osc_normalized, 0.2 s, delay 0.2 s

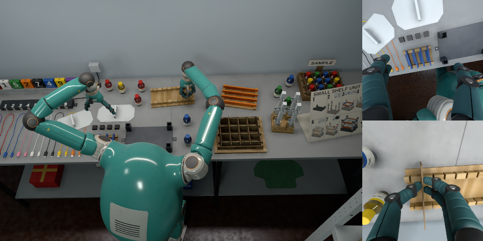R 632 -49 69, -3 6 -100, -34 94 6, 0, tips 0 -9 146, 12 8 147, -12 8 148. L 294 326 249, 0 0 -100, 0 -100 0, 126, tips 0 75 145, 12 -74 147, -12 -74 147. Base. Camera -523 -407 1551, 54 19 -82, 26 -96 -5

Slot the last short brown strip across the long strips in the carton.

[0.000, 0.000, 0.076, 0.000, 0.000, 0.000, 1.00, 0.000, 0.009, -0.004, 0.000, -0.006, -0.004, 0.000, -0.007, -0.001, 0.000, 0.000, 0.000, 0.000, 0.000, 0.000, -1.00, 0.000, 0.000, 0.000, 0.000, 0.000, 0.000, 0.000, 0.000, 0.000, 0.000, 0.000, 0.000]
